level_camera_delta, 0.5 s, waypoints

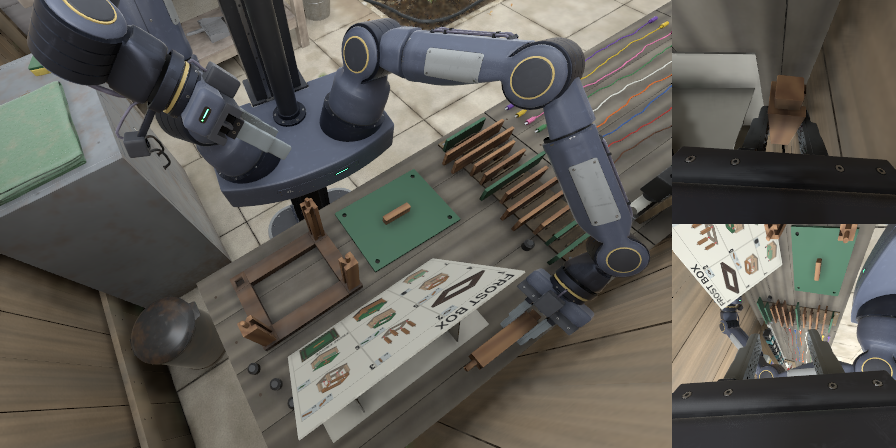R -117 336 313, 65 76 4, -45 34 83, 52. L 298 687 107, -53 73 -43, 54 -10 -83, 29. Base. Camera 777, -8 88 46, 100 9 0

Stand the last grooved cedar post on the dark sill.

R500500500 L532310552484500502471 B500500500
